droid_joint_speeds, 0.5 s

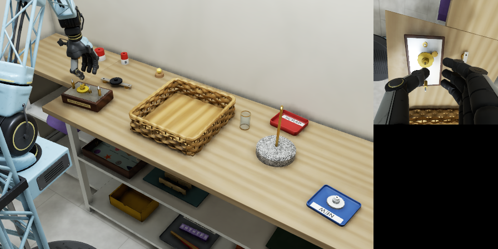R joints -6 30 21 109 -20 37 36, 667 243 941, 12 2 -99, 99 5 12, 29, tips 0 -27 176, 30 24 178, 0 25 178, -30 25 178. Torso joints 468. Base. Camera -546 -991 1887, 69 40 -60, 49 -87 -2

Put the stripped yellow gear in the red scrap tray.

[-0.05, 0.01, -0.02, 0.08, -0.02, -0.06, 0.06, 0.85, 0.000, 0.012, -0.004, 0.000, -0.007, -0.001, 0.000, -0.008, -0.002, 0.000, -0.007, -0.001, 0.000, 0.000, 0.000, 0.000]
